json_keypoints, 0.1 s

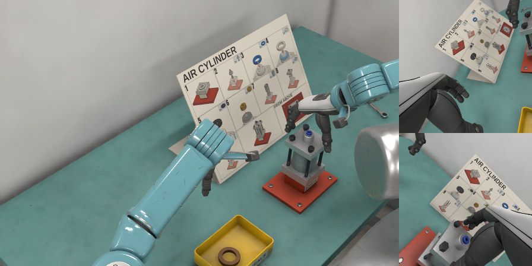R 514 -101 165, 0 0 -100, 97 22 0, 92, tips 15 -7 124, 24 100 126, 6 100 125. L 526 189 172, 0 0 -100, -96 28 0, 57, tips 15 -10 124, 21 -83 126, 4 -83 125. Base. Camera -159 616 1005, 64 -40 -66, -52 -85 0
{"right": {"points": [514.8, -101.5, 284.8, 459.6, -113.9, 165.0, 569.0, -88.7, 164.6], "thumb": [14.9, -7.0, 124.3], "index": [24.4, 100.3, 125.8], "middle": [6.4, 100.2, 125.3]}, "left": {"points": [525.5, 188.9, 292.2, 488.6, 200.1, 172.1, 563.0, 178.2, 172.2], "thumb": [15.2, -10.3, 124.4], "index": [21.5, -82.8, 125.5], "middle": [4.1, -82.8, 125.2]}, "base": [0.0, 0.0, 0.000]}

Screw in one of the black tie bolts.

{"right": {"points": [514.7, -100.6, 316.3, 459.5, -113.2, 196.5, 568.8, -87.9, 196.1], "thumb": [15.1, -7.3, 124.3], "index": [24.3, 100.4, 125.8], "middle": [6.4, 100.5, 125.3]}, "left": {"points": [525.3, 189.1, 292.1, 488.2, 200.3, 172.1, 563.1, 178.3, 172.2], "thumb": [15.3, -10.2, 124.4], "index": [21.4, -83.0, 125.5], "middle": [4.1, -82.9, 125.2]}, "base": [0.1, 0.0, 0.000]}
